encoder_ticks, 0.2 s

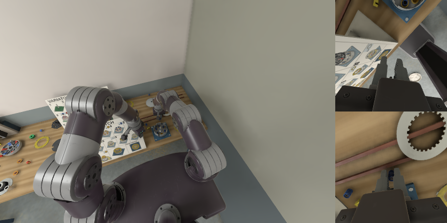R joints -5 73 25 47 1 35 14, 548 -146 878, 0 1 -100, -17 -98 -1, 14. L joints -27 23 35 102 0 20 -35, 368 36 1046, 0 0 -100, -88 -48 0, 19. Torso joints 890. Base. Camera 11 -25 1755, 54 -20 -82, -34 -94 0
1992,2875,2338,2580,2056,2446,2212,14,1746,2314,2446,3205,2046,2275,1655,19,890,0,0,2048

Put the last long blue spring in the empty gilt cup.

1993,2833,2350,2609,2055,2447,2211,6,1746,2314,2446,3205,2046,2274,1655,19,890,0,0,2048
